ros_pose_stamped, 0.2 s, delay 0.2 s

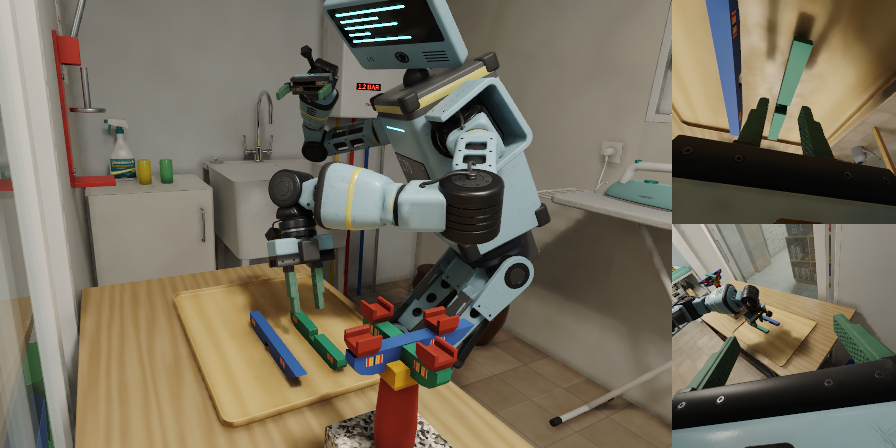R 421 -56 1193, 41 85 -33, 90 -44 -4, 110. L 437 454 827, -11 33 -94, -94 -34 -1, 36. Base. Camera 507 1177 1179, -15 -95 -27, -99 15 4
right_pose: {position: {x: 0.4211, y: -0.0556, z: 1.1930}, orientation: {x: -0.700, y: -0.419, z: -0.482, w: 0.320}}
right_gripper: {position: 0.1100}
left_pose: {position: {x: 0.4375, y: 0.4541, z: 0.8269}, orientation: {x: -0.806, y: 0.566, z: 0.142, w: 0.104}}
left_gripper: {position: 0.0358}
base: {forward: 0.0000, left: 0.0000, turn_left: 0.000}

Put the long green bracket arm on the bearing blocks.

right_pose: {position: {x: 0.4210, y: -0.0555, z: 1.1927}, orientation: {x: -0.700, y: -0.419, z: -0.482, w: 0.320}}
left_pose: {position: {x: 0.4359, y: 0.4543, z: 0.8012}, orientation: {x: -0.805, y: 0.567, z: 0.141, w: 0.104}}
base: {forward: 0.0000, left: 0.0001, turn_left: 0.000}
